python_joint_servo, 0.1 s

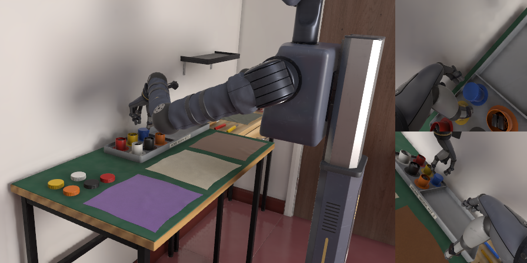R joints 70 84 -88 124 -133 27 -142, 496 -284 122, 27 13 -96, 87 41 29, 96, tips 15 -12 123, 21 106 124, 4 106 125, -13 107 122, -28 104 102. L joints 62 2 -59 66 30 -70 36, 669 -58 85, 3 -1 -100, -95 30 -3, 58, tips 15 -10 124, 23 -83 125, 6 -83 125, -10 -40 66, -21 -39 59. Torso joints 651. Base. Camera -226 1129 541, 45 -84 -31, -87 -49 5
right.servo_j([1.226, 1.458, -1.535, 2.169, -2.319, 0.477, -2.476])
right.gripper.move(0.096)
right.move_thumb(0.015, -0.012, 0.123)
right.move_index(0.021, 0.106, 0.124)
right.move_middle(0.004, 0.106, 0.125)
right.move_ring(-0.013, 0.107, 0.122)
right.move_little(-0.028, 0.104, 0.102)
left.servo_j([1.082, 0.043, -1.036, 1.154, 0.526, -1.214, 0.629])
left.gripper.move(0.058)
left.move_thumb(0.015, -0.010, 0.124)
left.move_index(0.023, -0.083, 0.125)
left.move_middle(0.006, -0.083, 0.125)
left.move_ring(-0.010, -0.040, 0.066)
left.move_little(-0.021, -0.039, 0.059)
torso.move(0.651)
base.move(0.000, 0.000, 0.000)

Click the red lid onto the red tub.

right.servo_j([1.226, 1.457, -1.535, 2.169, -2.321, 0.479, -2.474])
left.servo_j([1.050, 0.136, -1.017, 1.282, 0.546, -1.253, 0.617])
left.move_ring(-0.010, -0.040, 0.065)
left.move_little(-0.021, -0.039, 0.058)
